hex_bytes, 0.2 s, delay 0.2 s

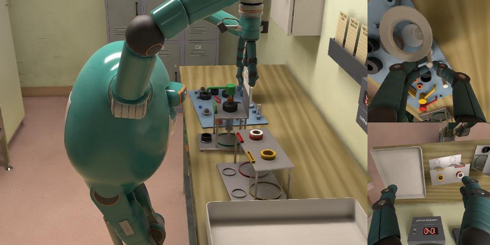R 167 419 1192, 0 100 0, -4 0 100, 126, tips 0 -75 146, 12 74 147, -12 74 147. L 283 775 2018, 1 100 -1, 88 -2 -48, 5, tips 0 13 146, 12 -10 147, -12 -7 147. Base. Camera 868, 0 43 90, 100 0 0

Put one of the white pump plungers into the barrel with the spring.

8008008008008008000008008008008008008008008008007FF8027B4800800800FF38007ED7FA8008147F98008147FA800800800
